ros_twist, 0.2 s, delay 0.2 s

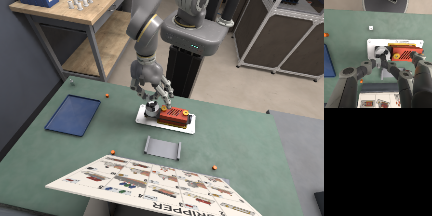R 452 19 150, -1 5 -100, -28 96 5, 8, tips 0 -16 176, 30 94 177, 0 15 178, -30 94 176. Base. Camera 817 231 641, -56 -22 -80, -47 88 9

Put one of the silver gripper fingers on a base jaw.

twist: {linear: {x: 0.001, y: 0.000, z: -0.024}, angular: {x: 0.00, y: 0.00, z: 0.00}}
gripper: {position: 0.000}
thumb: {thumb_x: 0.000, thumb_y: 0.000, thumb_z: 0.000}
index: {index_x: 0.000, index_y: 0.000, index_z: 0.000}
middle: {middle_x: 0.000, middle_y: 0.000, middle_z: 0.000}
ring: {ring_x: 0.000, ring_y: 0.000, ring_z: 0.000}
cmd_vel: {linear: {x: 0.000, y: 0.000}, angular: {z: 0.00}}
